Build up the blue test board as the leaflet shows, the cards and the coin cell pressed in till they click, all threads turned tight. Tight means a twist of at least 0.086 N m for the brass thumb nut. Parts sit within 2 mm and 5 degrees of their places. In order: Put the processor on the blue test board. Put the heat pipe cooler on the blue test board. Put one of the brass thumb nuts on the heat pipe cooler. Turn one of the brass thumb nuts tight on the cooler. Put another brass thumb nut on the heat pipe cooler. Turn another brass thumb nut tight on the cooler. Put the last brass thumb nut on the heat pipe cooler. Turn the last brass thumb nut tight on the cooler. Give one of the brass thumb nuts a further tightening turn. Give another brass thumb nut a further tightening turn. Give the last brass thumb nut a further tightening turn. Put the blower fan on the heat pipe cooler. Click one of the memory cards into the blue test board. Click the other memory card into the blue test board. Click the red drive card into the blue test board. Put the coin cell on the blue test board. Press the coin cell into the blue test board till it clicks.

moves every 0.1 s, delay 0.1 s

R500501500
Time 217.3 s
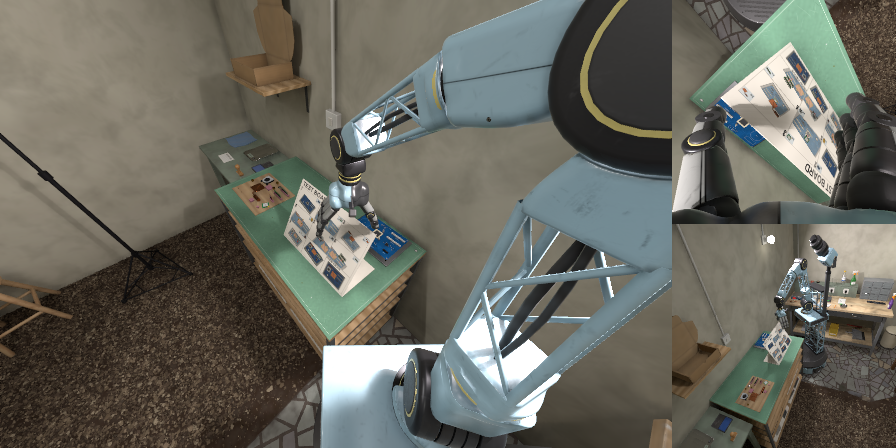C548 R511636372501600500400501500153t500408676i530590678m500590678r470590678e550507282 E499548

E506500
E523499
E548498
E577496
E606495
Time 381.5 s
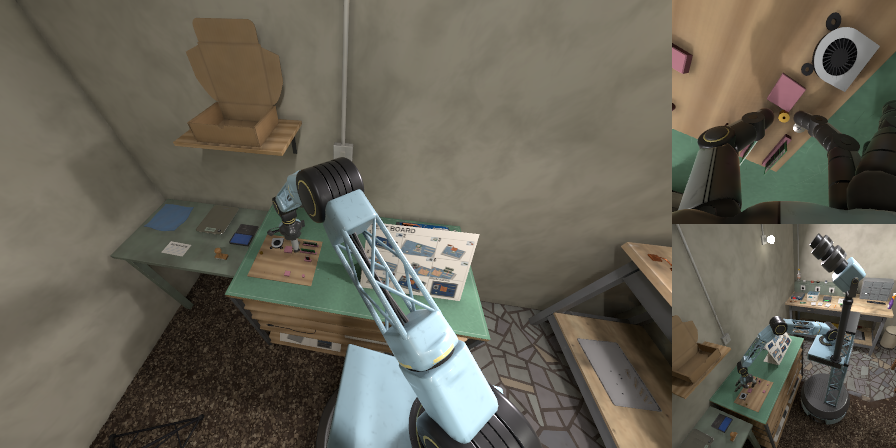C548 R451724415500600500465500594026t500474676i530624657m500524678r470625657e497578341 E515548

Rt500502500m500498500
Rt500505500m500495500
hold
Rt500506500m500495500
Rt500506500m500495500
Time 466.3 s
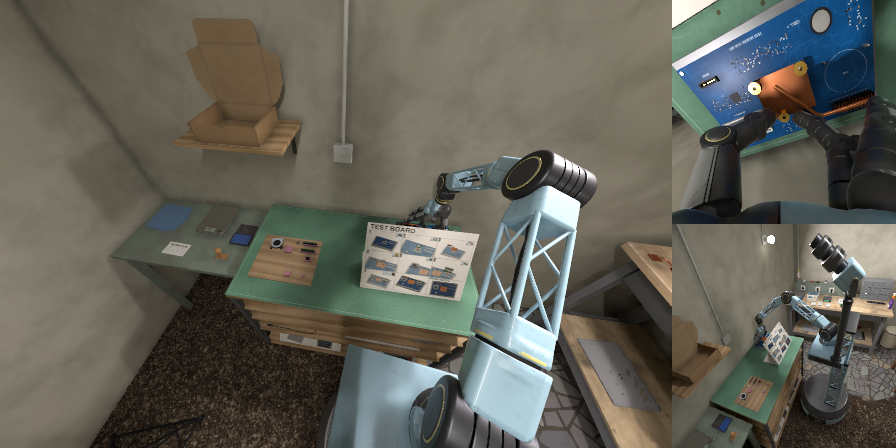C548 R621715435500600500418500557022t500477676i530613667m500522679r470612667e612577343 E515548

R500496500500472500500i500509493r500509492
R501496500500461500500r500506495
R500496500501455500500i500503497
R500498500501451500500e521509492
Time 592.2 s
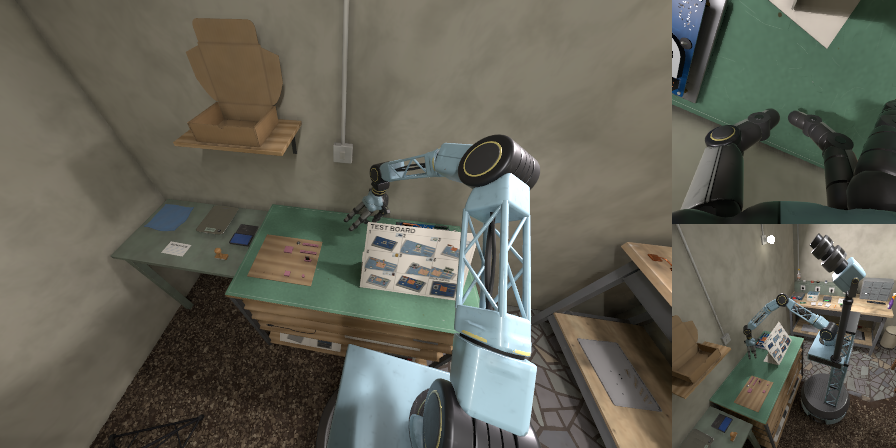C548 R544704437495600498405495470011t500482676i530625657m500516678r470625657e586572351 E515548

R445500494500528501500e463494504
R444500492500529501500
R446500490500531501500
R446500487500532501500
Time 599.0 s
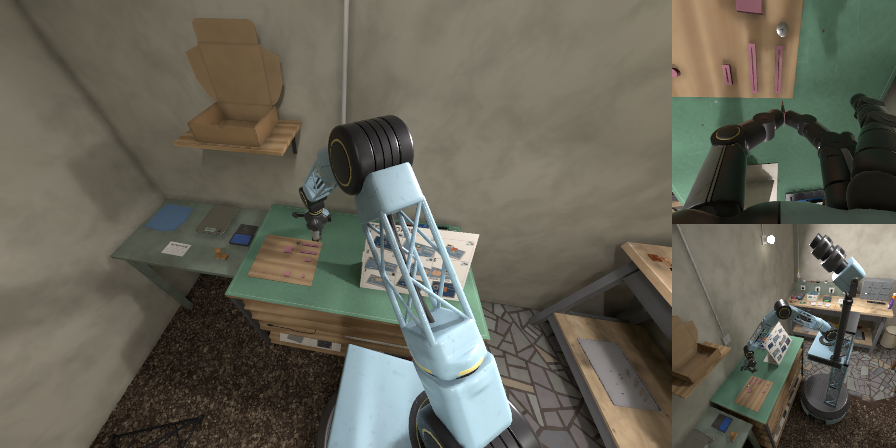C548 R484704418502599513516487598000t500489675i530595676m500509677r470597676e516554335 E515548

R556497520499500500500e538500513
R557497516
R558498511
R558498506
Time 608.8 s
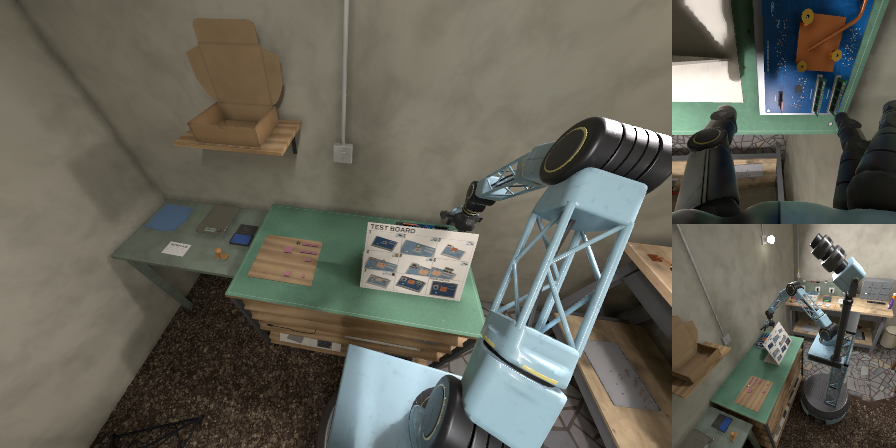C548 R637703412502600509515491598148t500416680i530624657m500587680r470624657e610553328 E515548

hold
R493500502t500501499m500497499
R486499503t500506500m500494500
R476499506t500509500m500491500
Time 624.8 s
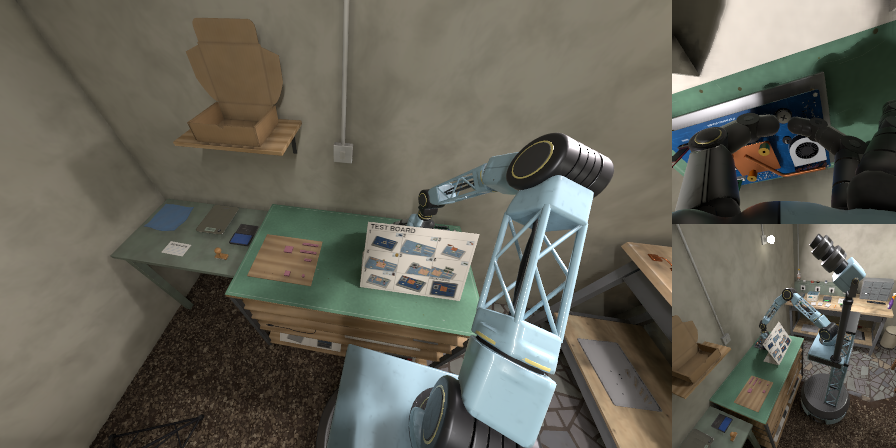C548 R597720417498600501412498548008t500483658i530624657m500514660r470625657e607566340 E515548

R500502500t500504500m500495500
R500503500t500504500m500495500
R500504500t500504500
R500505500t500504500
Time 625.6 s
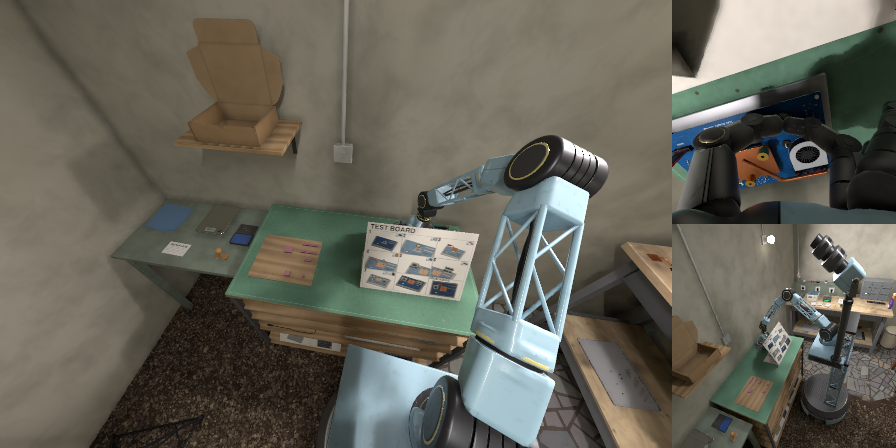C548 R597722418498600501412498548000t500487657i530623658m500507659r470624658e607567341 E515548

Ri500492506r500492507
Ri500492506r500492506
Rt500505499i500492506r500492506
Ri500492505r500492505
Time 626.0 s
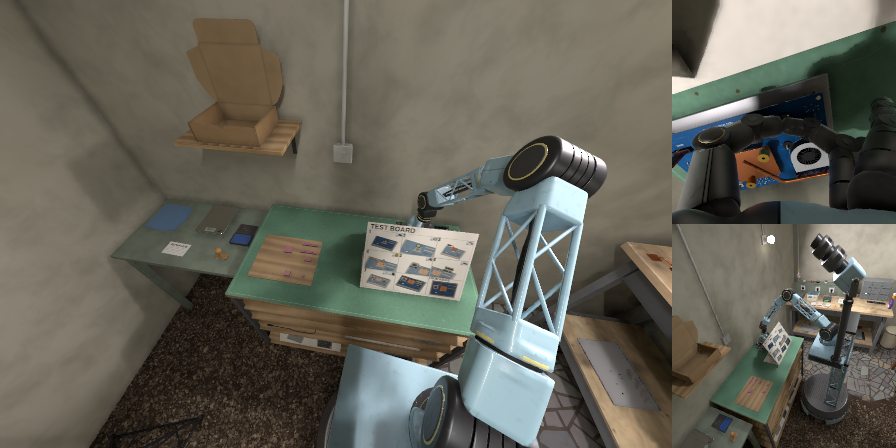C548 R597723418498600501412498548000t500488656i530613666m500506657r470614666e607568341 E515548

R499505501i500492505r500492505
R499501501i500493504r500494504
R499498501t500502500i500502499m500497499r500502499
R499494500t500497501i500513491m500505501r500513491
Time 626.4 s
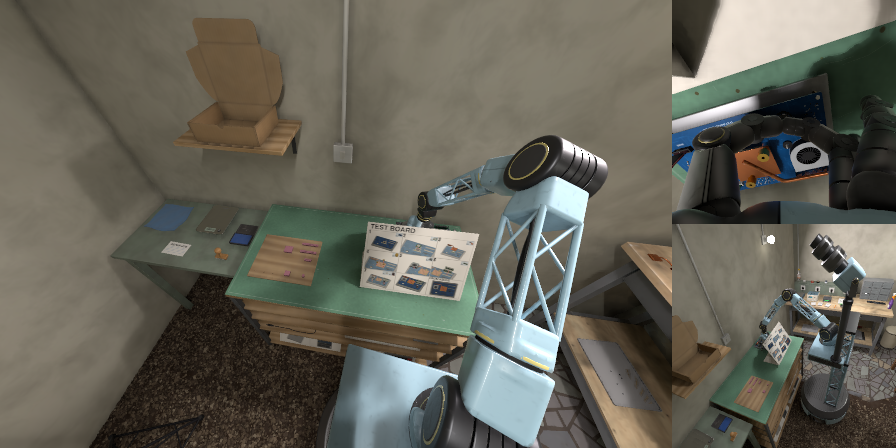C548 R597722417498600501412498548000t500487656i530604672m500506658r470605672e607567341 E515548

R499491500t500493501i500516489m500511501
R500488500i500514489m500510501r500512491
R500487500i500509493r500509492
R500486500e505493493
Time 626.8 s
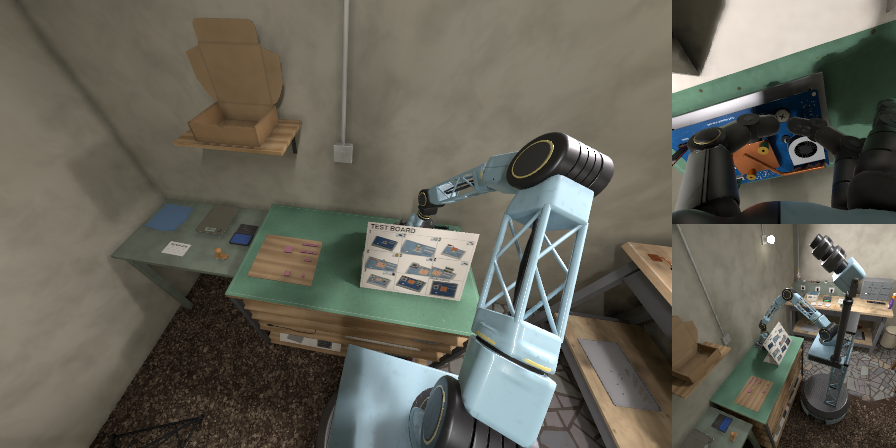C548 R597719417498600501412498548011t500482658i530621660m500516660r470620661e607565339 E515548

R500488500r500503497e505494494
R501491500r500505496e503495496
Re500497498
R500498500r500503497
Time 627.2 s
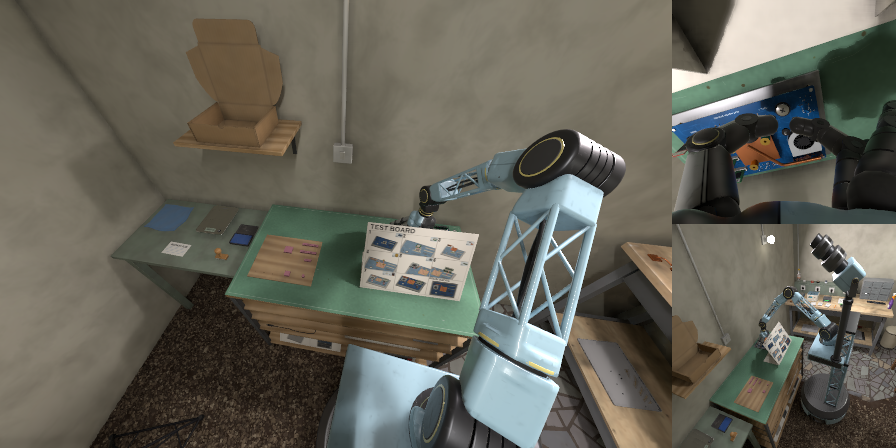C548 R597715417498600501412498548014t500480657i530625657m500517660r470623659e608563337 E515548

hold
hold
hold
R501496501t500498500m500502500
R501491503t500495500m500506500
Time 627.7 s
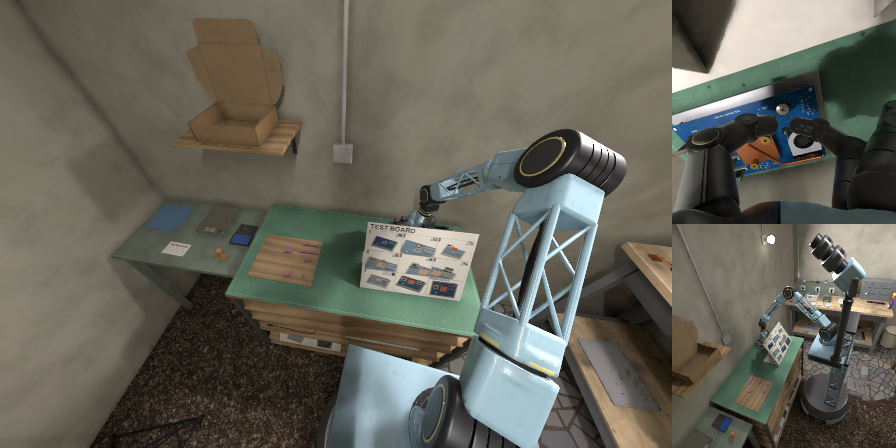C548 R597714417498600501412498548014t500480658i530625657m500517660r470624657e608563337 E515548

R502485505t500492500m500509500
R503481506t500490500m500510500
R505473508t500488501m500511500
R506465510t500489502m500510502
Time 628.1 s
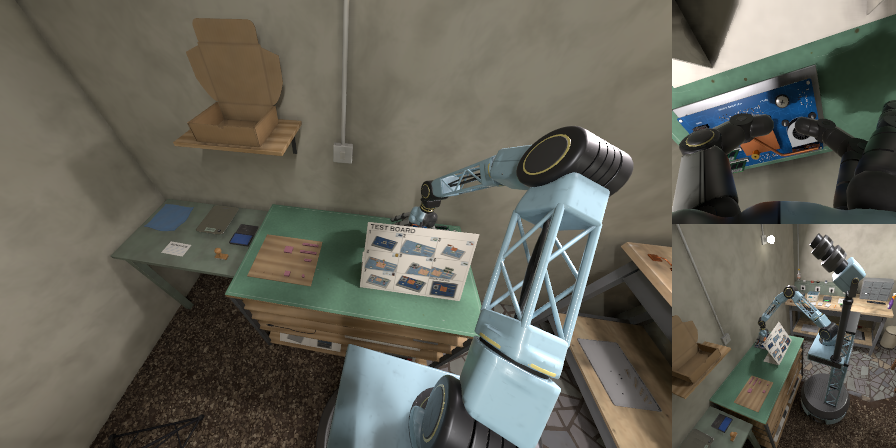C548 R598709419498600501412498548029t500473658i530625657m500525660r470624657e608561335 E515548

R506460512
R506462511
R505469509m500501500
R504476507
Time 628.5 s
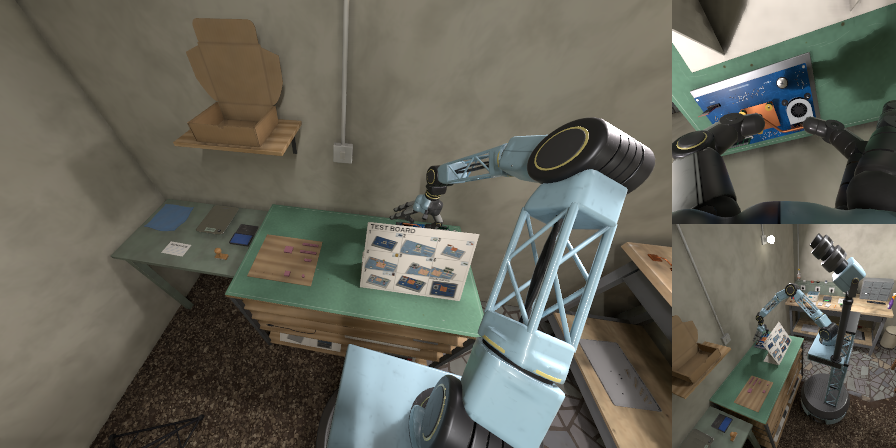C548 R600695423498600501412498548049t500463659i530625657m500535662r470624657e608555331 E515548

R502483506500500501500
R502487505
R502493502
hold
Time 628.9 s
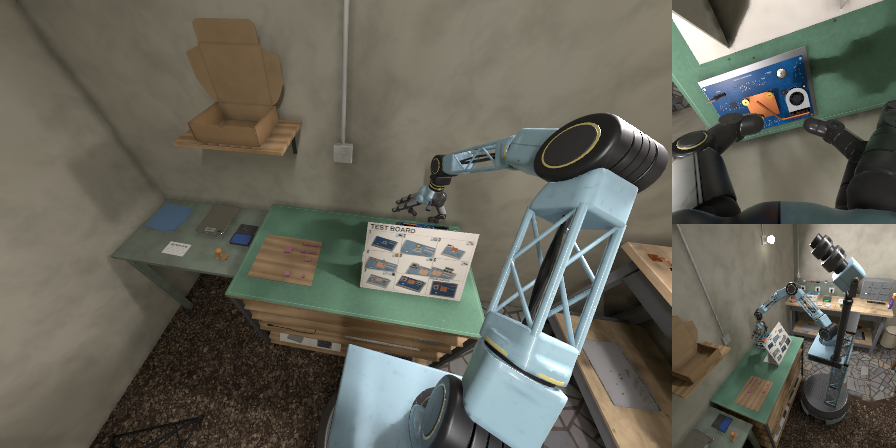C548 R601687426498600501412497548050t500462659i530625657m500535662r470625657e608553330 E515548

hold
hold
hold
hold
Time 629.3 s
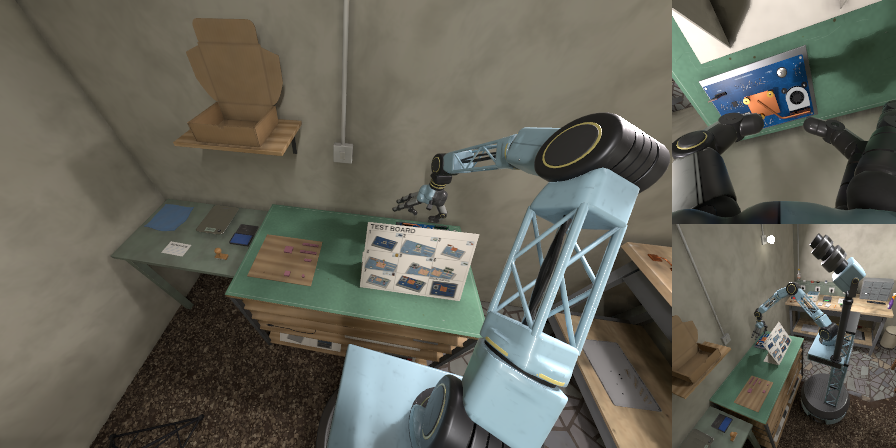C548 R602686426498600501412497548050t500462659i530625657m500535662r470624657e608553329 E515548

hold
hold
hold
hold
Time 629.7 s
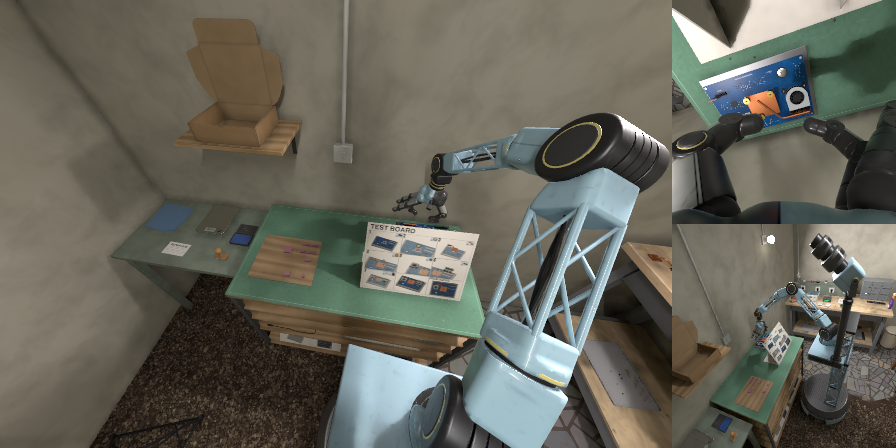C548 R602686426498600501412497548050t500462659i530625657m500535662r470624657e608553329 E515548

done
